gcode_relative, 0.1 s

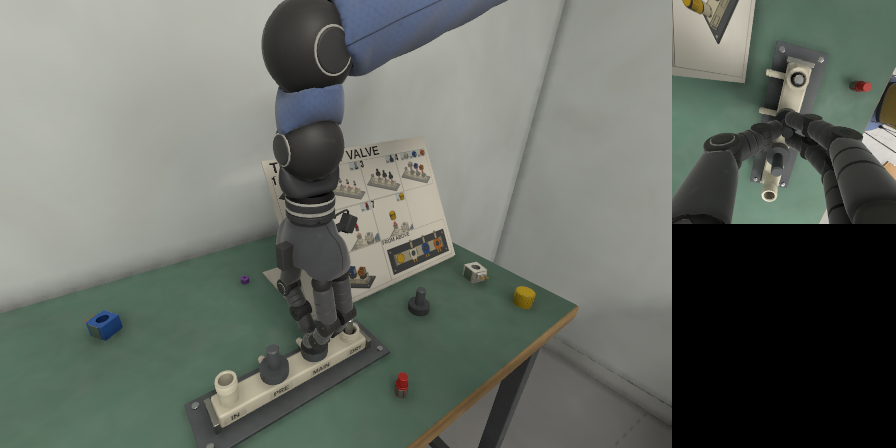R 688 -103 84, 0 0 -100, -100 3 0, 2, tips 0 -13 176, 15 11 177, -15 12 178. Base. Camera 412 152 439, 60 -66 -45, -73 -68 2

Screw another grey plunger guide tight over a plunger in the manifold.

G91 G1 X-0.5 Y-0.9 Z0.1 A0.1 B0.2 C-10.4 S0.0
M100 (index) 0.0 1.7 0.8
